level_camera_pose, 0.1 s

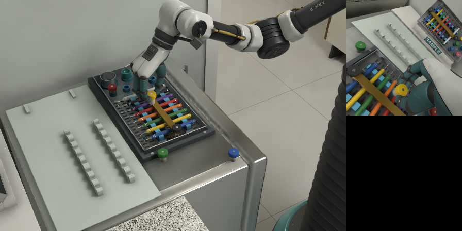R -71 806 993, 0 100 0, -76 0 -65, 18, tips 15 30 124, 24 64 125, 6 63 125, -10 42 56, -22 42 51. Base. Camera 901, -1 67 75, 100 1 0
R482701498500600500424500435018t500500500i500500500m500500500r500500500l500500500 B500500500

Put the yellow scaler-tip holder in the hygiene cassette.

R474701511499600500419499441003t502519494i499491497m500490496r499501499
